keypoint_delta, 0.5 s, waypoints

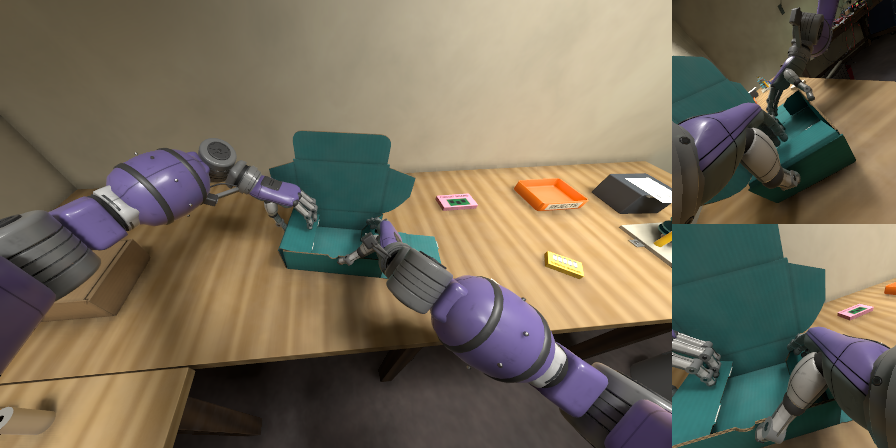R 50 407 336, -59 70 40, 54 -3 84, 96, tips 19 -20 118, 20 114 120, 3 115 120, -12 116 116. L -96 402 384, 27 96 -3, -96 27 10, 50, tips 15 -14 124, 21 -79 125, 4 -79 125, -13 -79 121. Base. Head 0 46. Camera 474, 0 72 69, 100 0 0

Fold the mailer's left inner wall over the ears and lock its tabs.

R500501501500499498500500498t501499500i493499499m506501500r500500500 L505504499504500500496502500t500499500i500500500m500500500r500500500 B500500500 E500500
